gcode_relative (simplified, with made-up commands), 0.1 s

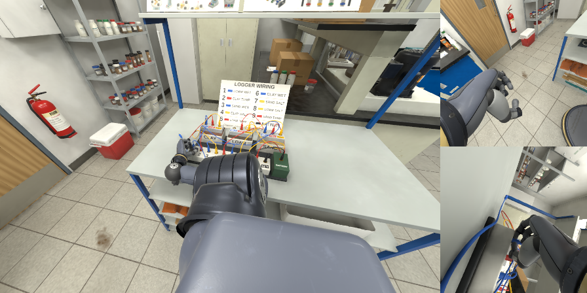R 289 -619 68, -52 -82 -24, 82 -56 12, 0, tips 15 36 106, 19 56 108, 7 45 63, -10 43 56, -22 41 51. L 499 300 244, -17 -30 -94, -86 51 -1, 14, tips 17 -27 107, 17 -68 108, 6 -43 74, -10 -41 66, -21 -39 60. Base. Head -80 42. Camera 63 -80 575, 13 -73 -67, -99 -17 0

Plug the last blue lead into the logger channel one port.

T1 G91 G1 X0.4 Y-0.1 Z3.3
T1 M100 (thumb) -3.5 -8.0 4.0
T1 M100 (index) -2.0 8.5 6.5
